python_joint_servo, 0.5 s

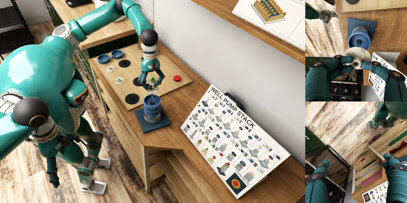R joints -14 104 61 126 -57 108 138, 254 -360 1135, 0 -1 -100, 0 100 -1, 126, tips 0 -75 146, 12 74 147, -12 74 147. L joints 114 58 -86 100 -67 69 94, 480 69 1052, 6 -26 -96, 85 51 -9, 15, tips 0 19 130, 12 -14 130, -12 -13 131. Torso joints 469. Base. Camera 558 -613 1730, -7 66 -75, 99 10 -1
right.servo_j([-0.239, 1.824, 1.056, 2.198, -0.990, 1.883, 2.413])
right.gripper.move(0.126)
right.move_thumb(0.000, -0.075, 0.146)
right.move_index(0.012, 0.074, 0.147)
right.move_middle(-0.012, 0.074, 0.147)
left.servo_j([1.983, 1.018, -1.508, 1.740, -1.175, 1.213, 1.646])
left.gripper.move(0.015)
left.move_thumb(0.000, 0.019, 0.130)
left.move_index(0.012, -0.014, 0.130)
left.move_middle(-0.012, -0.013, 0.131)
torso.move(0.469)
base.move(0.000, 0.000, 0.000)

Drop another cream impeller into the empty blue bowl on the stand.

left.servo_j([1.960, 1.014, -1.519, 1.751, -1.201, 1.186, 1.654])
left.gripper.move(0.001)
left.move_thumb(0.000, 0.016, 0.129)
left.move_index(0.012, -0.012, 0.130)
left.move_middle(-0.012, -0.010, 0.129)
